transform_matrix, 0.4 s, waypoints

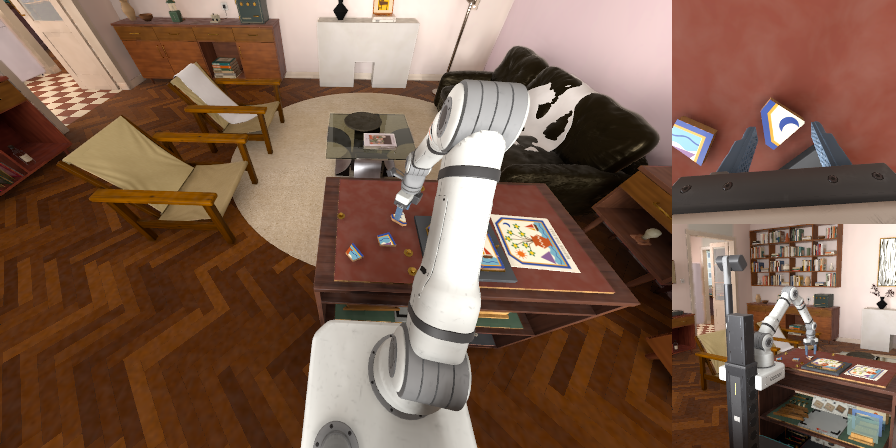R 592 -74 876, 0 0 -100, 80 -60 0, 63. Base. Head 3 52. Camera -1 154 1530, 62 3 -78, 5 -100 0
matrix: 0.599 0.801 -0.002 0.592 0.801 -0.599 -0.001 -0.074 -0.002 0.000 -1.000 0.876; gripper: 0.063
base: 0.000 0.000 0.000
head: 0.052 0.900

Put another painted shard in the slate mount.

matrix: 0.600 0.800 0.006 0.592 0.800 -0.600 0.006 -0.074 0.009 0.001 -1.000 0.854
